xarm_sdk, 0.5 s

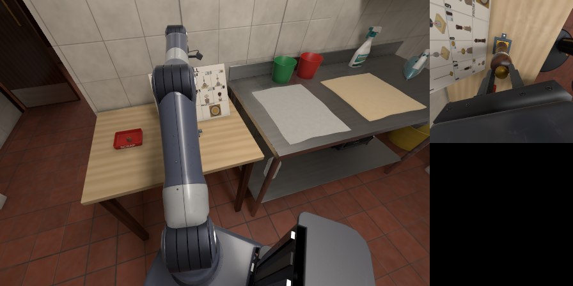R 355 -550 281, 1 -1 -100, -91 41 -1, 34. Camera -32 78 745, 23 -62 -75, -93 -35 0
arm.set_servo_cartesian([355.1, -550.1, 281.3, -179.5, -0.2, -114.4])
arm.set_gripper_position(261)

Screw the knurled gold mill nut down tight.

arm.set_servo_cartesian([355.2, -550.3, 281.4, -179.7, -0.1, -74.9])
